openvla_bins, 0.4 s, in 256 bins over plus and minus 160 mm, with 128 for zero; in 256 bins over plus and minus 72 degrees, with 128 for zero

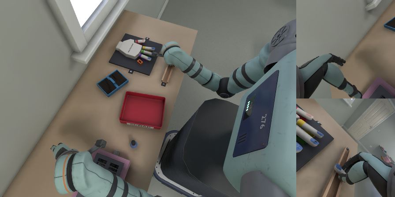R 125 -191 852, -4 43 90, 48 -78 39, 10, tips 13 28 104, 17 51 105, 3 50 105. L -243 183 525, -4 43 90, 90 42 -16, 81, tips 13 10 103, 18 -89 104, 3 -90 105. Base. Camera 1513, 5 -43 -90

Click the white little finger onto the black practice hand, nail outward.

123 119 111 128 123 116 0 128 128 128 128 128 128 128 128 128 128 128 128 128 128 128 255 128 128 128 128 128 128 128 128 128 128 128 128
